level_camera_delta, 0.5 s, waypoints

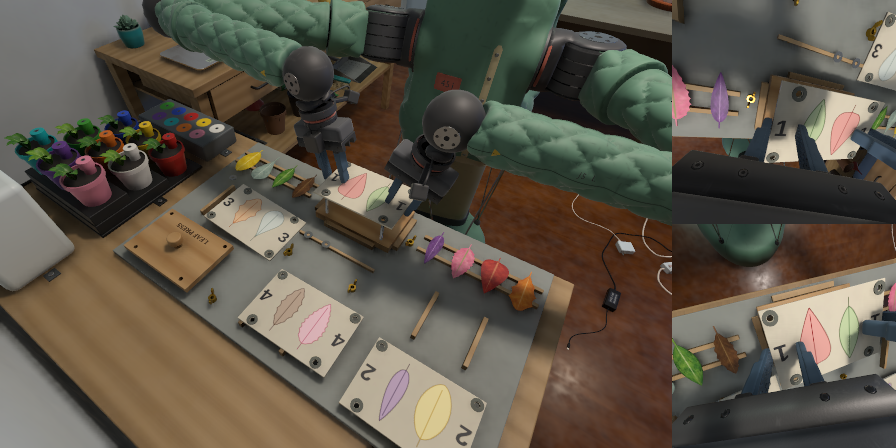R -2 500 575, 22 96 -15, 80 -27 -54, 33. L 123 499 490, -23 96 15, -80 -27 53, 33. Camera 598, 0 75 66, 100 0 0

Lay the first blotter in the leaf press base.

R503512500500500499499 L500511502500500501499
